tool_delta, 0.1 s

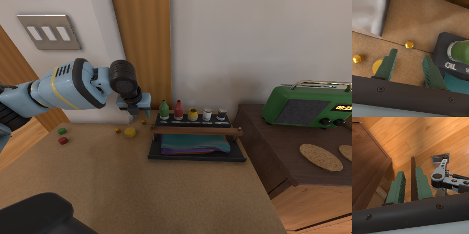R 437 317 -153, 0 100 1, -37 1 -93, 20. L -150 307 406, -2 92 39, 100 1 2, 46. Base. Head 22 38. Camera 379, 0 62 79, 100 0 0

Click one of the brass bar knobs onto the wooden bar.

R500500500500500500500 L501497516500500499500 B500500500
